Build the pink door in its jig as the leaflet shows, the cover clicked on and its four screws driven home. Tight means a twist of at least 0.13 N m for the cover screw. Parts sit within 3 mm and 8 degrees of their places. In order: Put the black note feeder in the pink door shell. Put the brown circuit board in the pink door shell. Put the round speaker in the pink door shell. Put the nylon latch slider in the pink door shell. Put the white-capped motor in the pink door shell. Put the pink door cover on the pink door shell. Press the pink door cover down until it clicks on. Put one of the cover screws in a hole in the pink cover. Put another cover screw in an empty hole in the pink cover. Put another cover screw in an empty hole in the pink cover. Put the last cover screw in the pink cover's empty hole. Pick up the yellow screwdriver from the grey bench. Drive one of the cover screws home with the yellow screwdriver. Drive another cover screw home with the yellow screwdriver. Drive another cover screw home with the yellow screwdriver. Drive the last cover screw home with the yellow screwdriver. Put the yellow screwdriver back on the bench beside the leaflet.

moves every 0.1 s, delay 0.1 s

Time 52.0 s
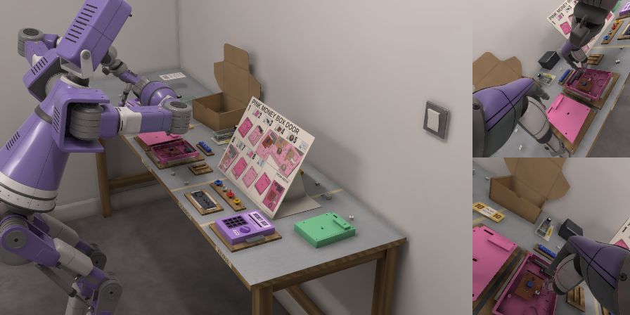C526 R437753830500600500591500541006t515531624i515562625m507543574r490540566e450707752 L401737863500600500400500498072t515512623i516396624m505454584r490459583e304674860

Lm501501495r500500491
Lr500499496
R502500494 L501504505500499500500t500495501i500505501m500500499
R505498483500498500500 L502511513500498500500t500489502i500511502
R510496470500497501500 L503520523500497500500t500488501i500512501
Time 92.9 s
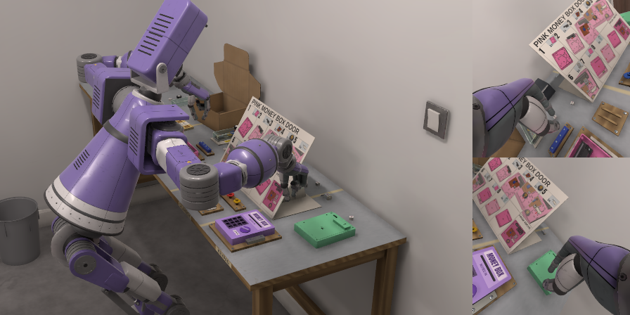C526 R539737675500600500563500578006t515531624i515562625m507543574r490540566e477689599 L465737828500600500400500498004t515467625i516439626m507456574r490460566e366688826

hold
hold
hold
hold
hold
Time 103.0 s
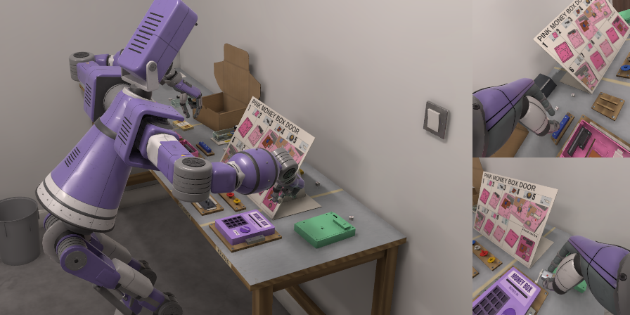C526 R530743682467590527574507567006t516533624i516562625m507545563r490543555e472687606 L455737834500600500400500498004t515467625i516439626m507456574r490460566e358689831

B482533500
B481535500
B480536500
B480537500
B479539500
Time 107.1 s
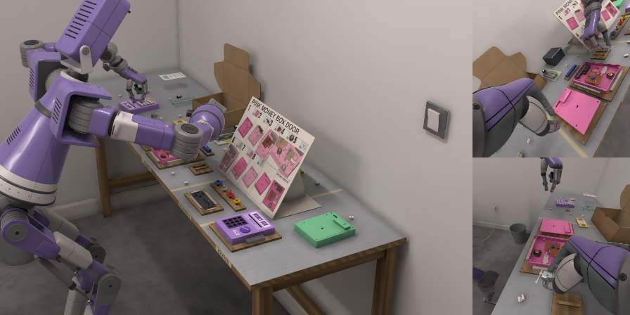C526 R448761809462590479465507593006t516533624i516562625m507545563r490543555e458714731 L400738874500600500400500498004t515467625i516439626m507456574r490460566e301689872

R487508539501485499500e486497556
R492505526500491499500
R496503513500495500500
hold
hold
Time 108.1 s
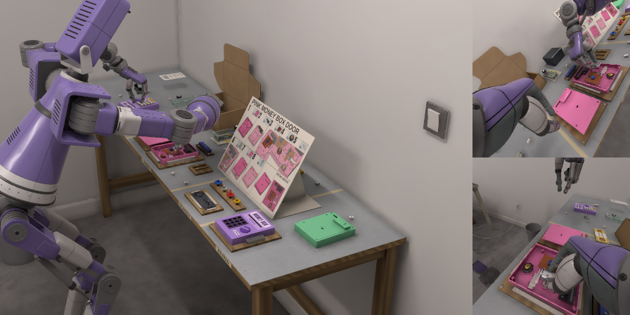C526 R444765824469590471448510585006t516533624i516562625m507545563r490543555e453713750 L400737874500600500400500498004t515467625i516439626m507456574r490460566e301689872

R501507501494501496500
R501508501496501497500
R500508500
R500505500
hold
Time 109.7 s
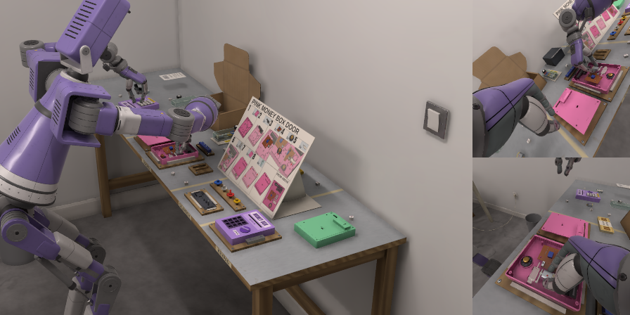C526 R444771824473589464450519584006t516533624i516562625m507545563r490543555e451714753 L400737874500600500400500498004t515467625i516439626m507456574r490460566e301689872

Rt500504499i500495499
Rt500501500i500499500
Rt500499500i500501500
Rt500499500i500502500
Rt500498500i500503500
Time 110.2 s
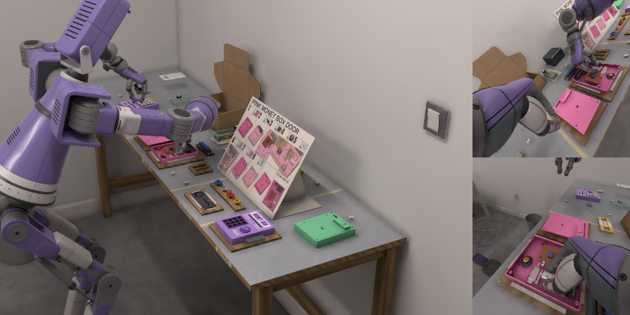C526 R444771824473589464450519584008t515531625i516562625m507545563r490543555e451714753 L400737874500600500400500498004t515467625i516439626m507456574r490460566e301689872

Ri500504500
hold
Ri500504500
hold
Ri499504501
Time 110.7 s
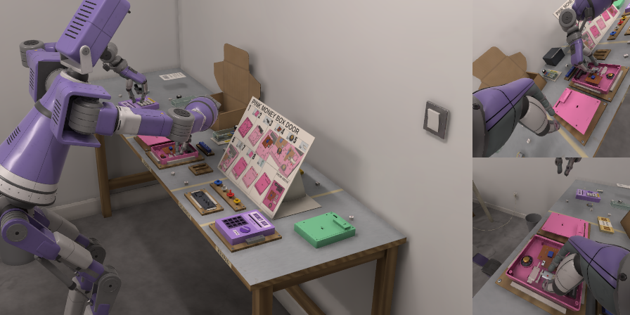C526 R444771824473589464450519584010t515530625i516564624m507545563r490543555e451714753 L400737874500600500400500498004t515467625i516439626m507456574r490460566e301689872

Ri499504501
hold
Ri499505501
hold
R500496500
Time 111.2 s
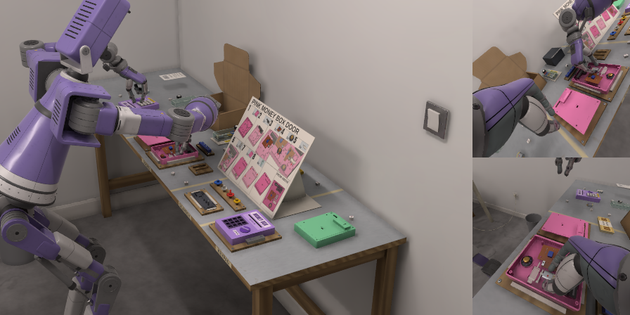C526 R444771824473589464450519584010t515530625i516564625m507545563r490543555e451714753 L400737874500600500400500498004t515467625i516439626m507456574r490460566e301689872

R500488500
R500483500501504497500i500502501
R501482498503509494500t500498500i500497500m500499505r500498504
R500484496506514491500m500498507r500499505e517488465
R499485495508519489500m500498507r500500506
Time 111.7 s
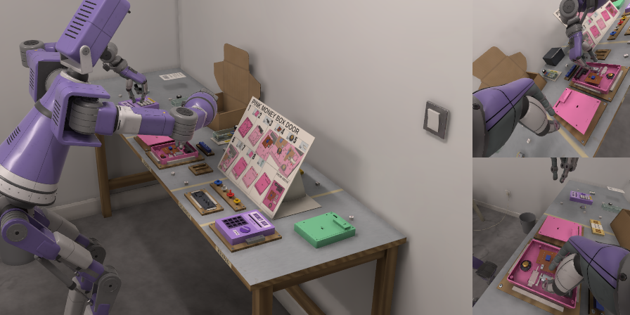C526 R445764824476592469458519589012t515529625i515567626m507544565r490542557e454711748 L400737874500600500400500498004t515467625i516439626m507456574r490460566e301689872

R499485494509521487500m500498504r500499506
R498485494510522487500m499499503
R497486495510521487500m499500502r500498504
R497486495509520488500m500500502
R497489496507517491500m500501502r500500501
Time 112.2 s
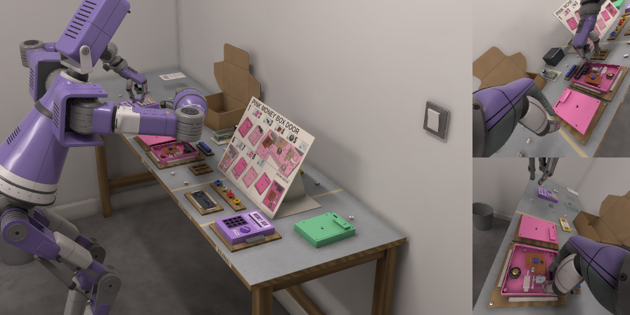C526 R444757822492599492498508600012t515528625i515566626m506542572r490540565e461703729 L400737874500600500400500498004t515467625i516439626m507456574r490460566e301688872

R498492498506512494500
R499495499503507496500
R500498499501503498500m500501501
hold
hold
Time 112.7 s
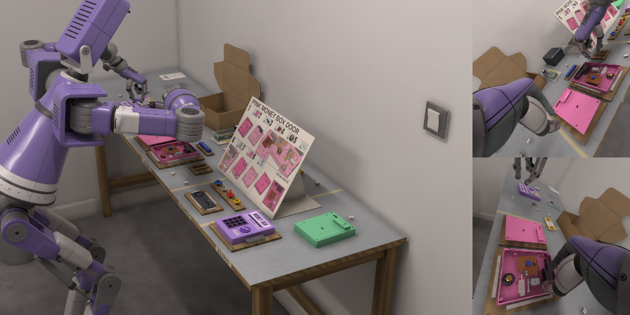C526 R444753821500600500514500599012t515528625i515566626m506544574r490540566e462702724 L400737874500600500400500498004t515467625i516439626m507456574r490460566e301689872

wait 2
R498503503501506501500t500499500i500501500
R496506505502513501500
R493509508503521502500e497511512
R491510510504526502500
R489512511504528502500
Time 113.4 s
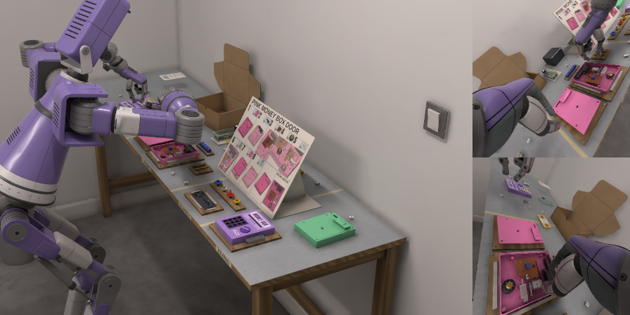C526 R443756823498600503532498595013t515527625i515567626m506544574r490540566e461705727 L400737874500600500400500498004t515467625i516439626m507456574r490460566e301689872

R490511511504529502500
R490511511505529503500
R490512510505528502500e486520527
R491512509504524502500e487516524
R493512508503518501500
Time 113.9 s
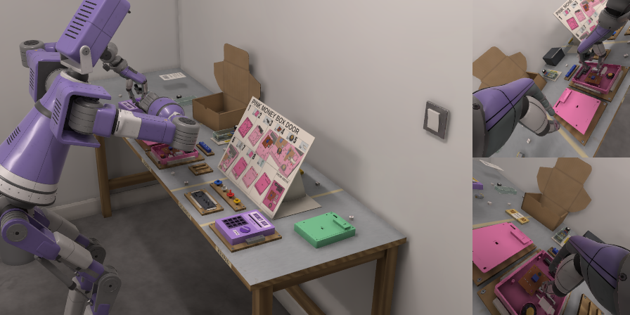C526 R437762829497599512575494566014t515527625i515567626m506544574r490540566e456716739 L400737874500600500400500498004t515467625i516439626m507456574r490460566e301689872

R496515505501511501500
R498515503
R499510502
R500504501
hold
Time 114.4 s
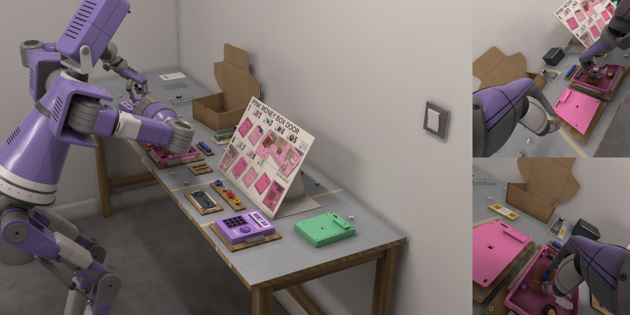C526 R435768832498599515586494551014t515527625i515567626m506544574r490540566e451722745 L400737874500600500400500498004t515467625i516439626m507456574r490460566e301689872

hold
R500503500
R500505500
R500504500
hold
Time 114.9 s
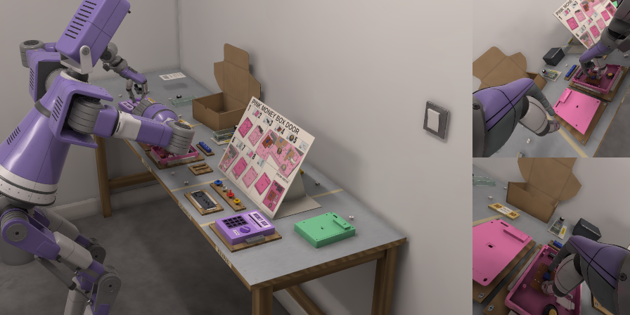C526 R435770832498599515585494552014t515527625i515567626m506544574r490540566e451723745 L400737874500600500400500498004t515467625i516439626m507456574r490460566e301689872

hold
Rt500504500i500496500
Rt500506500i500494500
Rt500506500i500493500
Rt500506500i501493500
Rt500505500i501493500
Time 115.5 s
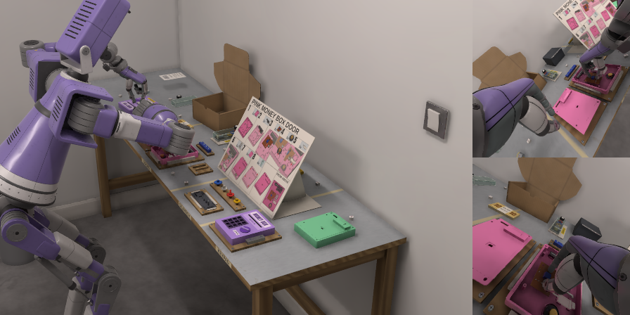C526 R435770832498599515585494552005t515533625i515561626m506544574r490540566e451723745 L400737874500600500400500498004t515467625i516439626m507456574r490460566e301689872

Rt500506500i501493500
Rt500504499i501495499
Rt500508497i501492496m500500498r500500499
Rt501512495i502488494m500500497r500500497
Rt501513495i502488495m500500497
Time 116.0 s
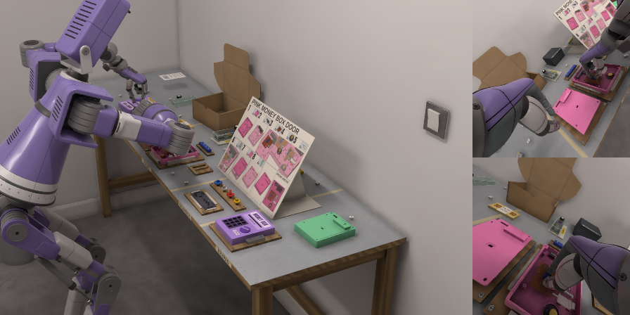C526 R435770832498599515585494552001t515535625i516557626m506544573r490540565e451723745 L400737874500600500400500498004t515467625i516439626m507456574r490460566e301689872

Rm500500497r500500497
Rt501512496m500500497r500500497
Rm500500497
Rm500500497r500500497
hold
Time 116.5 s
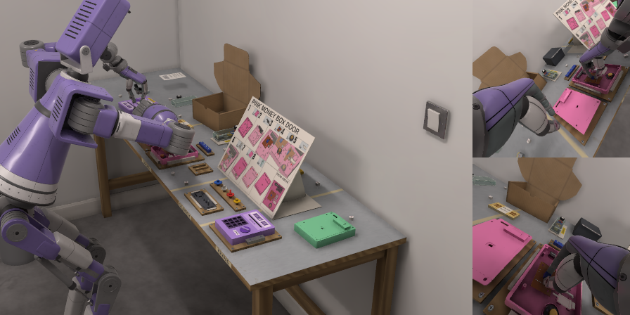C526 R435770832498599515585494552000t515536624i516557626m507544568r490540560e451723745 L400737874500600500400500498004t515467625i516439626m507456574r490460566e301689872

Rm500500497r500501497
R500498500500501500500
R500495501499502500500m500500497r500501498
R500496501497502500500
R500498501497502499500
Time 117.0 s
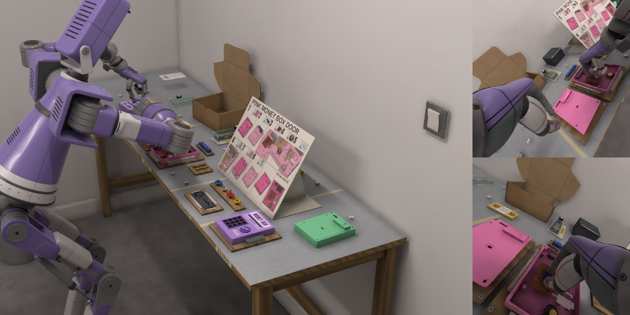C526 R435769832498599513586495550000t515536624i516557626m507544564r490542557e451722746 L400737874500600500400500498004t515467625i516439626m507456574r490460566e301689872

R500499500497503499500t502511497m500501499r500501499
R500500500497503500500
R500500501497502500500
R501500501497502500500
R501499501497503500500
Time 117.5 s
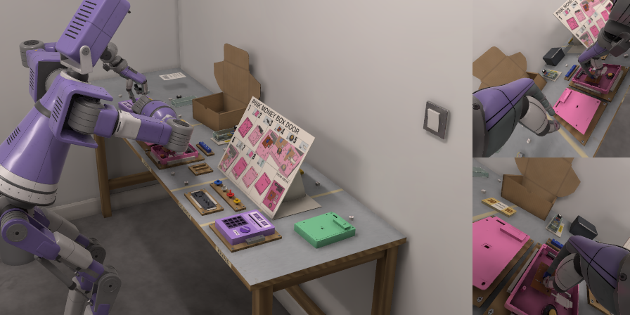C526 R435769832500600507589497546001t515535624i516557626m507545563r490543556e449721750 L400737874500600500400500498004t515467625i516439626m507456574r490460566e301689872

R500499501497503500500
R500500501497502499500
R501500500496502499500
R500500500497503500500e498495507
R500499501497503500500
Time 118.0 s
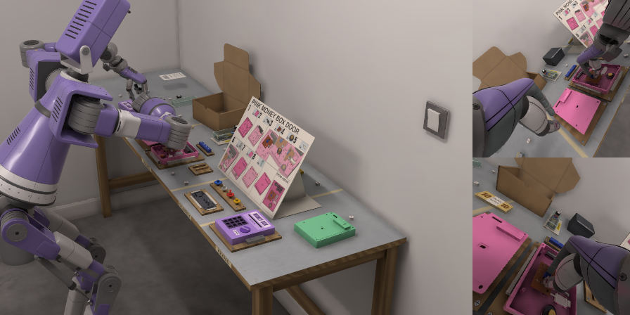C526 R436768832500600502591499542001t515535624i516557626m507545563r490543556e448720753 L400737874500600500400500498004t515467625i516439626m507456574r490460566e301689872

hold
hold
hold
R500501500
R500502500500500501500
R501504500
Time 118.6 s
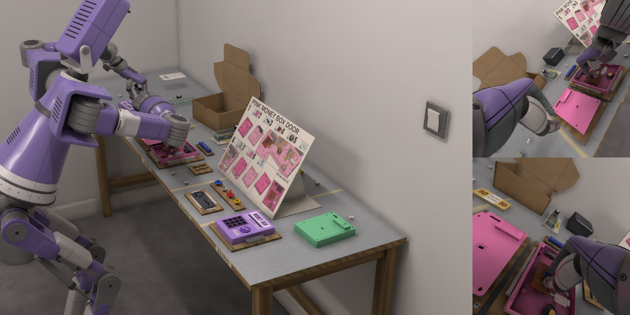C526 R436768832500600500591500541001t515535624i516557626m507545563r490543556e448720755 L400737874500600500400500498004t515467625i516439626m507456574r490460566e301688872

R501504500
R500504500
R500504500
R500504500
hold
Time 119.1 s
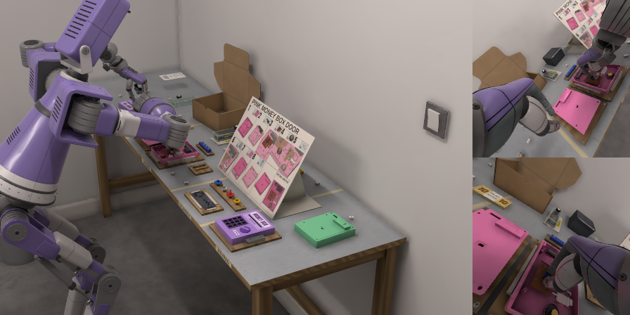C526 R436771832500600500591500541001t515535624i516557625m507545563r490543556e447721754 L400737874500600500400500498004t515467625i516439626m507456574r490460566e301688872

hold
Rt501509497i501491497
Rt500503499i500497499
Rt500499500i500501500
Rt500499500
Rt500498500i500502500
Rt500498500i500503500
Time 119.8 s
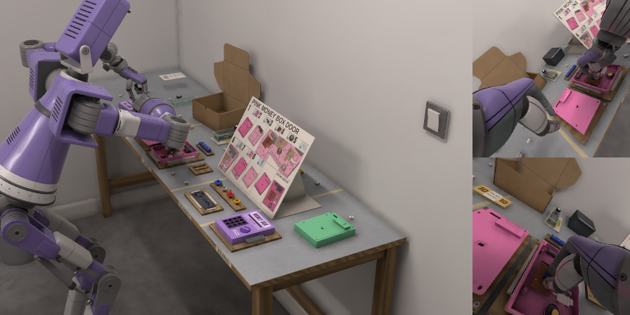C526 R436771832500600500591500541003t515533625i516558626m507545563r490543556e447721754 L400737874500600500400500498004t515467625i516439626m507456574r490460566e301688872

Rt500498500
hold
Ri499502500
Ri499502500
Ri499502500
Rt501499500
hold
R500499500
R500491500
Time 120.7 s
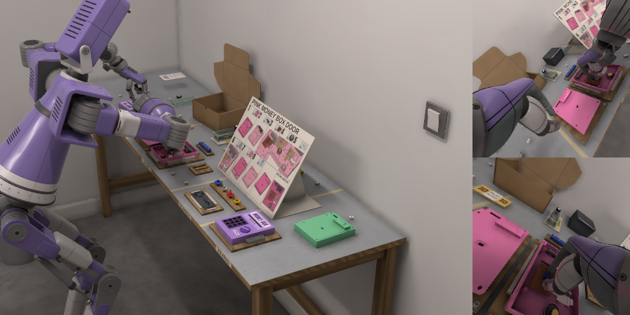C526 R436771832500600500591500541008t515531625i515562625m507545563r490543556e447721754 L400737874500600500400500498004t515467625i516439626m507456574r490460566e301688872

R500480499t500501500m500500502r500499502
R502471497m500501504r500499505
R503467494i500499500m500499506r500498506e509483498
R503470494t499501500i500499500m500499503r500498506
R502476495m500498505r500499505
